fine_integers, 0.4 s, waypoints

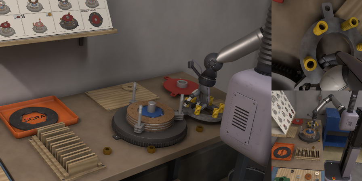R 458 -179 46, 15 75 -64, -12 -63 -76, 36, tips 13 16 104, 20 65 105, 5 63 105, -8 34 55. Base. Camera -393 772 676, 71 -57 -41, -60 -80 8
45822,-17939,4603,-22626,2158,-1044,3553,1276,1609,10437,2003,6527,10529,536,6318,10486,-843,3366,5528,0,0,0

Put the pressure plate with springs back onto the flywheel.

46183,-17460,5403,-22783,2096,-1010,2320,1284,1857,10440,2012,6354,10540,533,6305,10484,-843,3369,5561,3,7,2
